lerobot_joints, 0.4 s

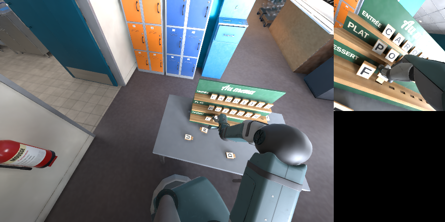R joints -48 52 108 -36 9, 458 476 74, 15 30 -94, 72 62 32, 0, tips 52 59 112, 21 42 64, 4 51 120. Torso joints 710. Base. Head 70 58. Camera -36 238 828, 18 50 -84, 94 -34 0
{"j1.pos": -48.3, "j2.pos": 52.0, "j3.pos": 108.5, "j4.pos": -36.3, "j5.pos": 8.6, "grip.pos": 0, "thumb_x.pos": 52.0, "thumb_y.pos": 58.7, "thumb_z.pos": 111.8, "index_x.pos": 20.5, "index_y.pos": 41.8, "index_z.pos": 63.9, "middle_x.pos": 3.9, "middle_y.pos": 51.3, "middle_z.pos": 119.7, "t1.pos": 710.2, "forward.pos": 0.0, "left.pos": 0.0, "turn_left.pos": 0.0, "pan.pos": 69.9, "tilt.pos": 57.6}

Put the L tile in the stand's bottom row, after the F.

{"j1.pos": -47.9, "j2.pos": 53.9, "j3.pos": 106.0, "j4.pos": -35.8, "j5.pos": 8.4, "grip.pos": 0, "thumb_x.pos": 46.6, "thumb_y.pos": 62.1, "thumb_z.pos": 111.5, "index_x.pos": 20.5, "index_y.pos": 41.8, "index_z.pos": 64.0, "middle_x.pos": 4.5, "middle_y.pos": 48.7, "middle_z.pos": 118.5, "t1.pos": 710.3, "forward.pos": 0.1, "left.pos": 0.0, "turn_left.pos": 0.0, "pan.pos": 69.8, "tilt.pos": 57.6}
